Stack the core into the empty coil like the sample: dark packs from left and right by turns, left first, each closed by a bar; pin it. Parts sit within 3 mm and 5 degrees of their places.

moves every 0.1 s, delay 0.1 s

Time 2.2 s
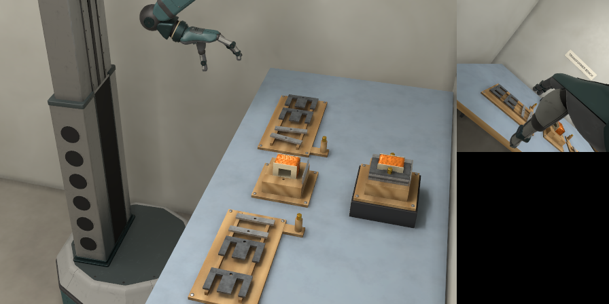C535 R495725690546588493586453478096t515488623i521606624m504606625e506629683

hold
Rm500498500
Ri498500500m500481499
Ri496500500m500456485
Ri495500500m501444462
Rm502457456
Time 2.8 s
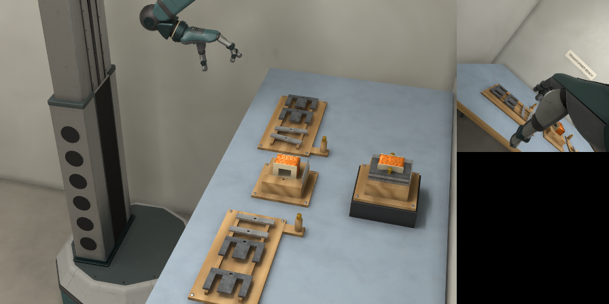C535 R495725690546588493586453478087t515488623i519605624m504574618e506629683

Ri498500500m502480467
Rm501495486
Rm501498493
Rt500501500i499499500m500500495
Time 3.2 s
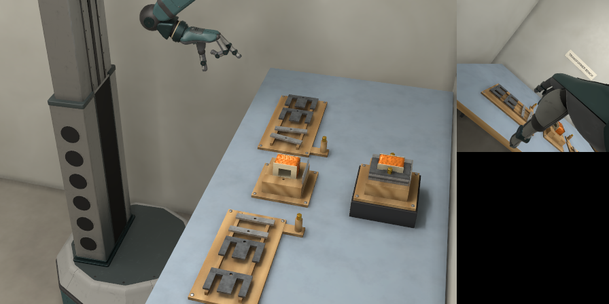C535 R495725690546588493586453478071t515488623i516605624m506543578e506629683

R503499497500501500500t500511501i499489501
R508498492500503500500t500514501
R508493478500508499500t500515501i500485501
R505487460499514497500t500505501i500495501
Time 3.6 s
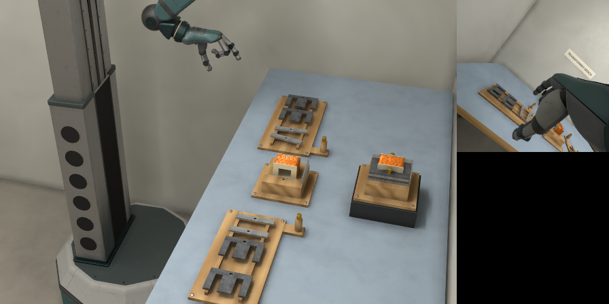C535 R497724687546588491585453475055t515499624i515595625m506544574e506627682

R498482445498520497500t500517500i501482500m500500498
R492480436498523497500t500506500i500496500m500500499
R486479433497524497500t501518499i501484499m500500498
R480478433496524496500t500495500i500506500m500500501
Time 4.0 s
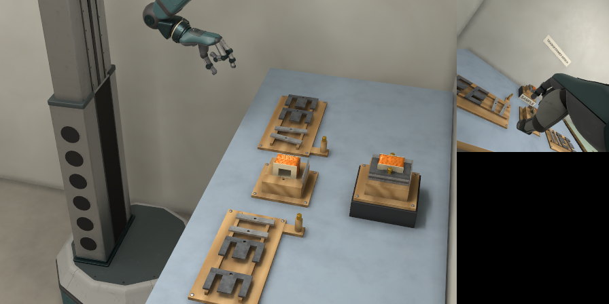C535 R495717664545586477573449453036t515512625i515582626m506544573e499619661

R475478433496524497500
R470479433496523498500
R465479435496523498500
R459480438496523498500
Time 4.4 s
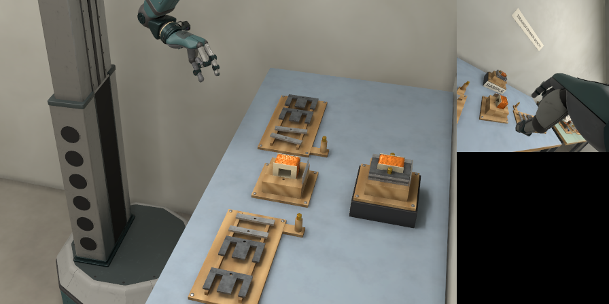C535 R482707633536582456549443434043t515507625i515587626m506544574e476606634

R453480442496523498500
R449480446496522499500
R445481451496521499500
R440481455496521500500
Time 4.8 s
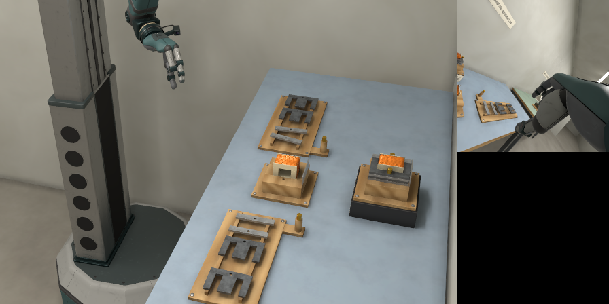C535 R464699613524580444528439426044t515506625i515587626m506544574e458598625

R436482460496521500500
R433482465496521500500
R431482471496520500500
R429482476496520501500
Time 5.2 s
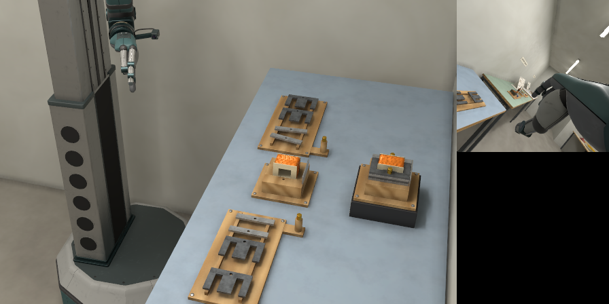C535 R437692597506576436505435424044t515506625i515587626m506544574e434588621

R428483481496519501500
R426483486497519501500
R429484490497518501500
R435486493497516502500
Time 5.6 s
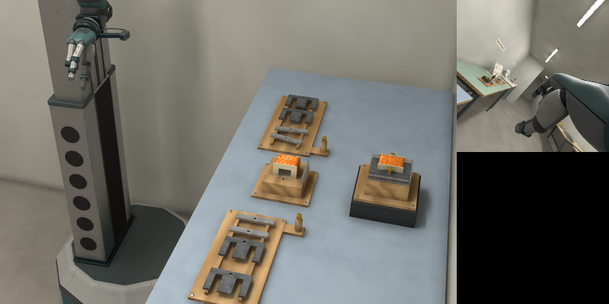C535 R407684590488573433485432428044t515506625i515587626m506544574e412580624

R448489496498512502500
R462492497499509501500
R478495498499505501500
R490498499
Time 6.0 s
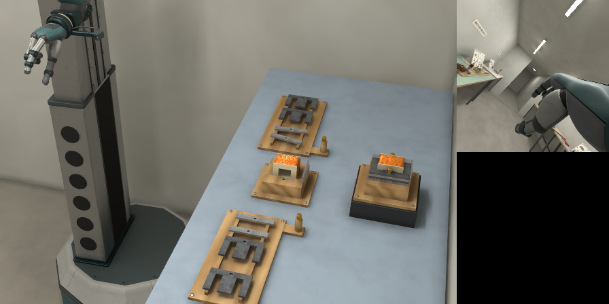C535 R386680589476571434475430433044t515506625i515587626m506544574e398575630

hold
hold
hold
B500500502
B501500507
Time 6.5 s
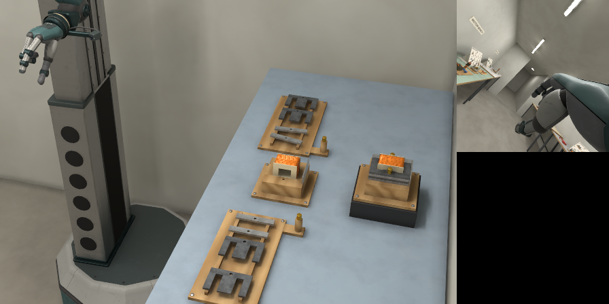C535 R386680589475571434475429434044t515506625i515587626m506544574e397575630

B503500514
B504500522
B505500530
B506500537
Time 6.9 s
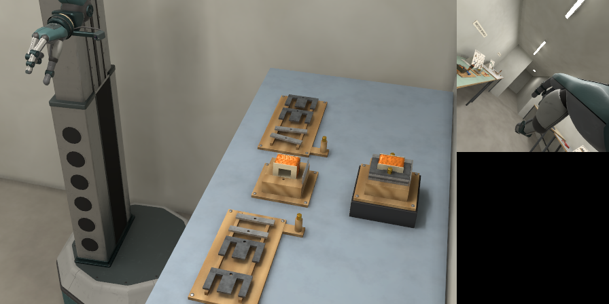C535 R392680587478571433478429433044t515506625i515587626m506544574e403575629

B508500543
R501500500 B509500550
B509500556
B510501562
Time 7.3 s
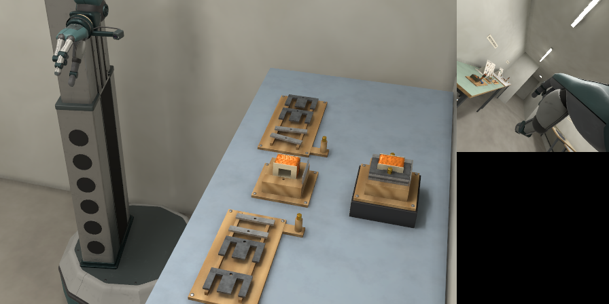C535 R408680586485571431486429431044t515506625i515587626m506544574e413575629

B511501566
B513501571
B513501574
B514501578
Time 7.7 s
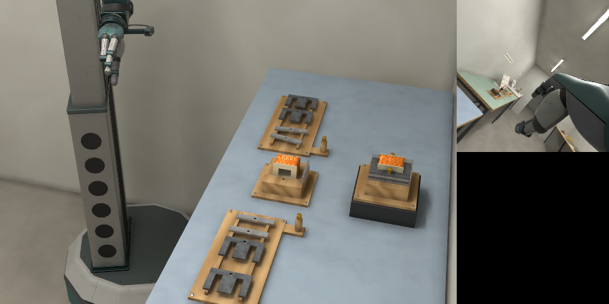C535 R439680587501571429501429429044t515506625i515587626m506544574e437575631

B514501581
R500499501 B515501584
B515501586
B515501588
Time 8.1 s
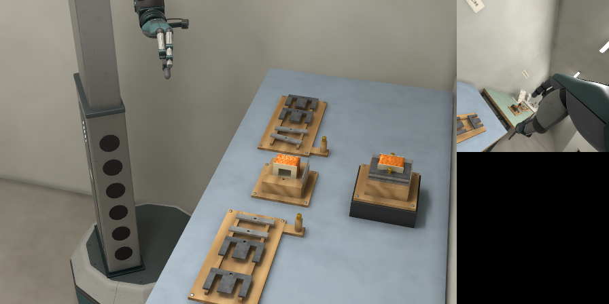C535 R472680597517571432518429432044t515506625i515587626m506544574e460575639

B515501589
B515502589
B515502587
B515502585
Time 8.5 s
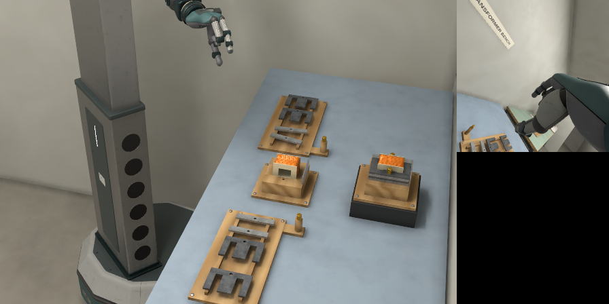C535 R500680613532571437533429437044t515506625i515587626m506544574e477575649

B515502583
B514501581
B513501577
B512501574
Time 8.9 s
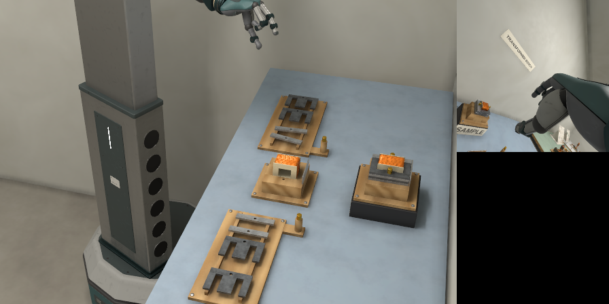C535 R526680637547571447547429447044t515506625i515587626m506544574e494575667

B512501570
R500500500 B512501566
B511501561
B509501555
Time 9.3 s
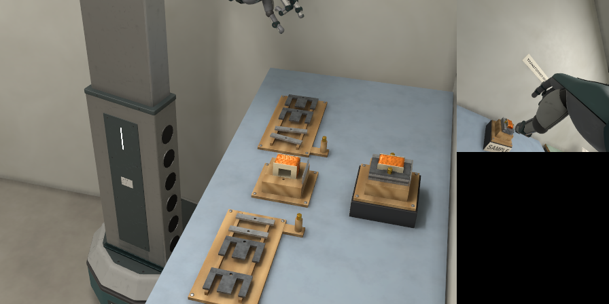C535 R542680661557571458557429458044t515506625i515587626m506544574e505575684

B508501549
B507501542
B506501535
R500500500 B505501528
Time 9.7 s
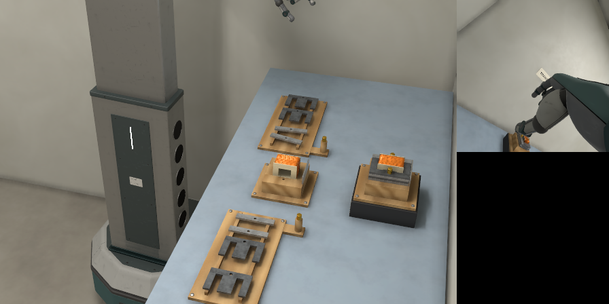C535 R550680681562571466562429467044t515506625i515587626m506544574e511575698

B504501521
B502501514
R500500499
B503501502
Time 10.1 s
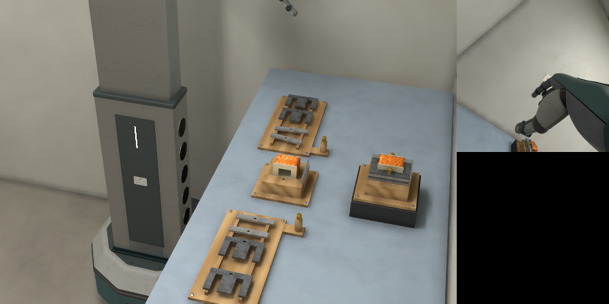C535 R553680690564571470565429471044t515506625i515587626m506544574e513575704

B506501500
B507501500
R500500502500500500500
hold
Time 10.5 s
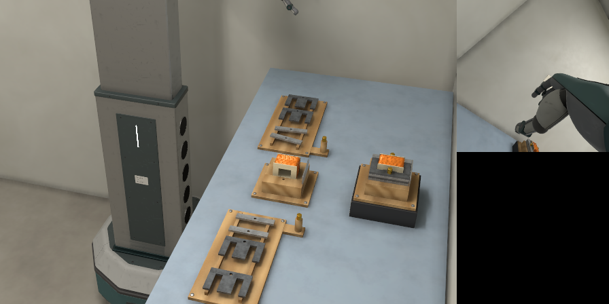C535 R554680692564571471565429471044t515506625i515587626m506544574e513575706

hold
hold
hold
hold
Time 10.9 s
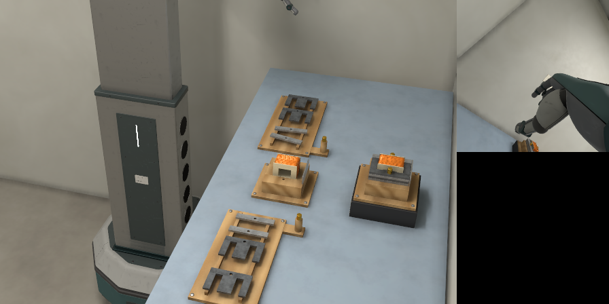C535 R554680691564571471564429471044t515506625i515587626m506544574e513575706

hold
hold
R500501500 B500500500
R500504501e500504500
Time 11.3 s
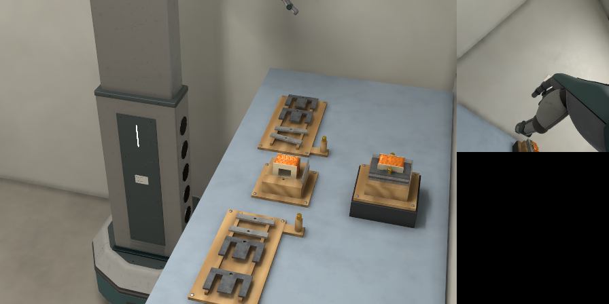C535 R554680692564571471564429471044t515506625i515587626m506544574e513575706

R500509500e500509500
R500514500e499514500
R500518500e499518500
R500522500e500522500
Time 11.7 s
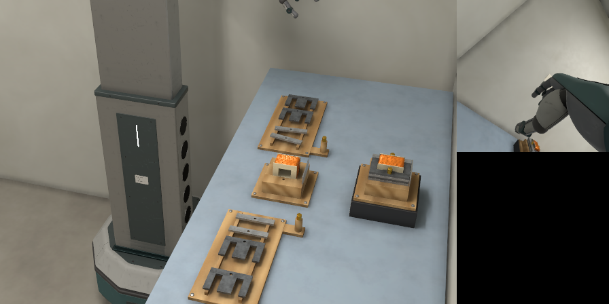C535 R554685692564571471565429471044t515506625i515587626m506544574e513581706

R500526500e502527499
R500527500e503528499
R500524500e502525499
R500520500e500520500
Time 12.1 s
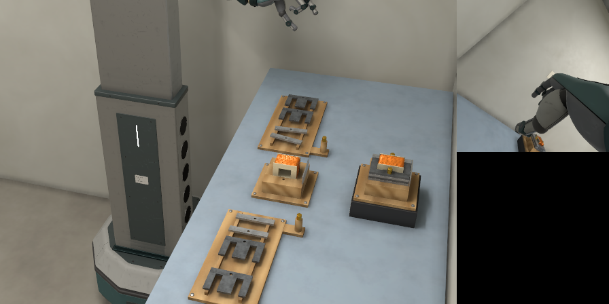C535 R554694692564571471564429471044t515506625i515587626m506544574e514589706

R500520500e500520500
R500520500e499520500
R500521500e499521500
R500522500e499522500
